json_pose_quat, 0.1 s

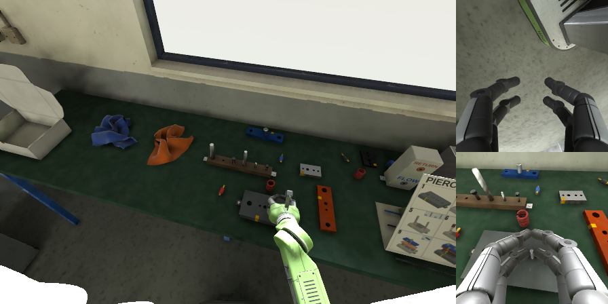R 471 -189 929, 76 -10 -64, -14 -99 -1, 0, tips 18 -7 146, 18 6 146, -18 9 147, -18 -11 147. L -23 365 574, -31 -1 -95, -60 -78 20, 39, tips 18 28 147, 18 -28 146, -18 -28 146, -18 28 147. Base. Head 0 50. Camera 107 1 1647, 64 0 -77, 0 -100 0
{"right": {"position": [0.471, -0.189, 0.929], "rotation": [0.027, 0.902, -0.063, 0.426], "gripper": 0.000, "thumb": [0.018, -0.007, 0.146], "index": [0.018, 0.006, 0.146], "middle": [-0.018, 0.009, 0.147], "ring": [-0.018, -0.011, 0.147]}, "left": {"position": [-0.023, 0.365, 0.574], "rotation": [0.055, 0.931, -0.330, -0.146], "gripper": 0.039, "thumb": [0.018, 0.028, 0.147], "index": [0.018, -0.028, 0.146], "middle": [-0.018, -0.028, 0.146], "ring": [-0.018, 0.028, 0.147]}, "base": [0.000, 0.000, 0.000], "head": [0.002, 0.872]}

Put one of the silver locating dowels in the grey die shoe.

{"right": {"position": [0.471, -0.189, 0.926], "thumb": [0.018, -0.006, 0.145], "index": [0.018, 0.004, 0.145], "middle": [-0.018, 0.003, 0.144], "ring": [-0.018, -0.005, 0.144]}, "left": {"gripper": 0.040, "index": [0.018, -0.028, 0.147], "middle": [-0.018, -0.028, 0.147], "ring": [-0.018, 0.028, 0.146]}}
